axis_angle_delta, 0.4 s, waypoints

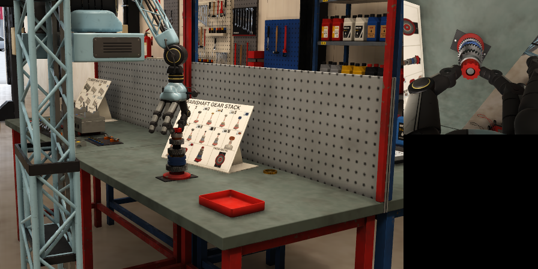R 450 323 201, 0 0 -100, -87 -49 0, 30, tips 0 -28 175, 30 109 169, 0 25 177, -30 108 169. Camera -356 -1657 544, 41 89 -17, 91 -42 1

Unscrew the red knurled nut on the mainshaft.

position: 0.0 -0.2 0.1; rotation: 0.00 0.00 1.00 36.4; gripper: 1.5; thumb: 0.0 2.0 -0.7; index: 0.0 -1.1 0.7; middle: 0.0 -3.0 -1.2; ring: 0.0 -1.0 0.6
